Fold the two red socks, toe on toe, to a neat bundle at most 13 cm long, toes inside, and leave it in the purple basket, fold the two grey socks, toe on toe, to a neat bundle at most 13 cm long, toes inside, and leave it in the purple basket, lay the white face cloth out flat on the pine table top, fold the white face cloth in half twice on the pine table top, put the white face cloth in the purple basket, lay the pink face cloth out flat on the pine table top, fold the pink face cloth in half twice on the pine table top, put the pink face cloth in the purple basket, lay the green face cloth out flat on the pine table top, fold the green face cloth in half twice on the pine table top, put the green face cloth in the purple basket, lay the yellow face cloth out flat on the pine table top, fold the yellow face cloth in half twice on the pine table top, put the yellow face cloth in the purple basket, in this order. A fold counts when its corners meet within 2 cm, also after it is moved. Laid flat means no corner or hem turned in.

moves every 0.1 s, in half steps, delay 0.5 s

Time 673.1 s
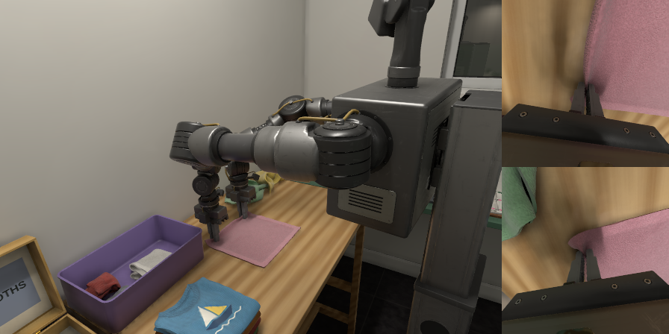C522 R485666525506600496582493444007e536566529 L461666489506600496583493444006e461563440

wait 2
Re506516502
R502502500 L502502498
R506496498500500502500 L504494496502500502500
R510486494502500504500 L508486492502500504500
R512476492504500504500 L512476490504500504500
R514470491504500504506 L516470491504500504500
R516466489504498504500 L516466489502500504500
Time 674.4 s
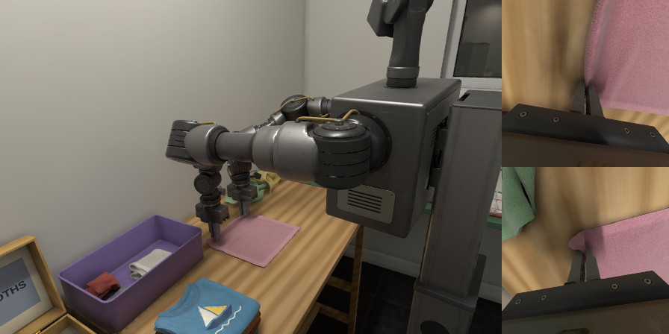C522 R487664524504600497583496444005e538566534 L463664488504600498583496444005e459561438

R543452474508500512500 L541452471508500512500
R543460472508500512500 L543460472510500512500
R543468472509500514500 L543468472509500514500
R543474472509500514500e513498514 L545474472509500514500
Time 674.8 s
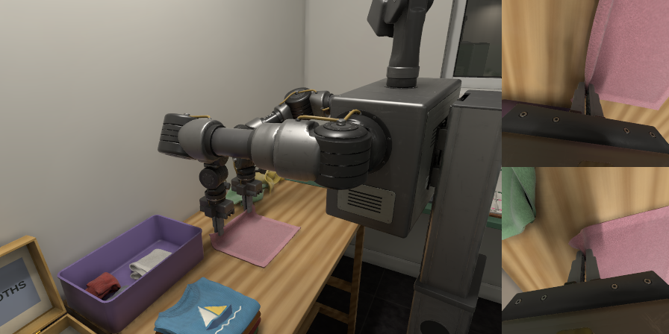C522 R491656522499600501583501444005e542560541 L467657485499600501583501444005e456555433

R547486472509500514500e508504508 L545484470509500514500
R549502470509500514500e500512500 L549502470509500514500
R549518468511500514500 L549518468509500514500
R545524468511500514500 L547524470509500516500e540514561
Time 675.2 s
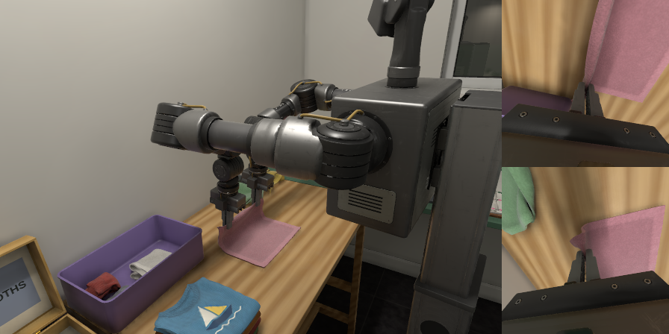C522 R499647516490599506582512444005e548554548 L475647480490599507582512445005e454548430

R543530470510500512500 L543530472507500514506e551508572
R537528477508500510500 L537528477506500512500e554506568
R531530481506500508500 L531528481504500508500e544516552
R525528483506500506500 L525528483504500506500
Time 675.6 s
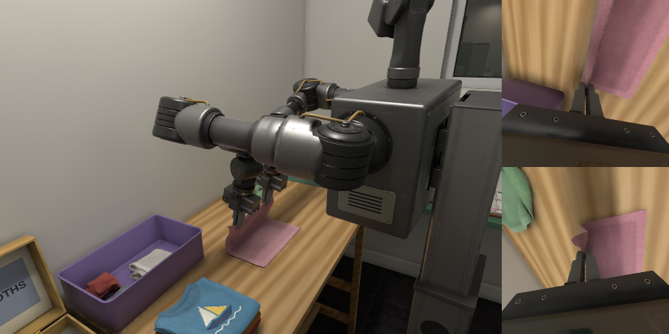C522 R508644511480597513580524445005e550554550 L484644474481597514581524446005e455546433

R523528483506500506500 L521528483504500506500e537528539
R521526485506500506500 L521528485504500506500e548518546
R520526487 L522526487504500506500e552516548
R520526489 L520524489e541518535
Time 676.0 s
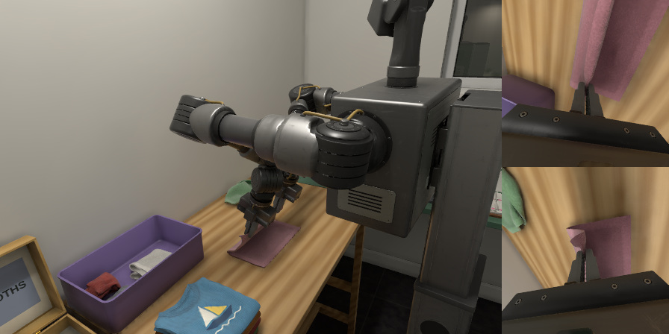C522 R516649505472594519578534447005e546559545 L492649468472594519578534447005e464548445

R516524491 L518522489e527522523
R514524489 L514524489e520528513
R512520490 L512522490e516526511
R512518492 L510518490e514518511
